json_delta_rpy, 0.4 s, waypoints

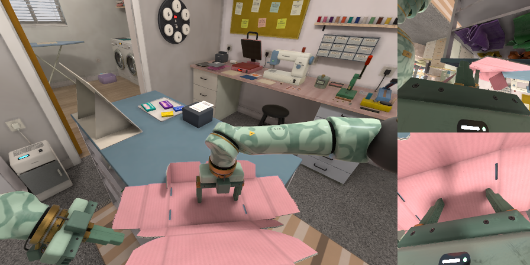R 484 -41 865, 1 0 -100, 7 -100 0, 98. L 361 206 878, 8 -79 -60, 100 9 1, 0. Base. Head 0 35. Camera 174 24 1309, 83 -1 -56, 0 -100 2

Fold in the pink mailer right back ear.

{"right": {"position": {"x": -0.3, "y": -0.8, "z": -12.7}, "rotation": {"roll": -1.7, "pitch": 0.3, "yaw": 0.0}, "grip": 0.90}, "left": {"position": {"x": 2.0, "y": -57.3, "z": -5.6}, "rotation": {"roll": -0.8, "pitch": 0.8, "yaw": -0.5}}}
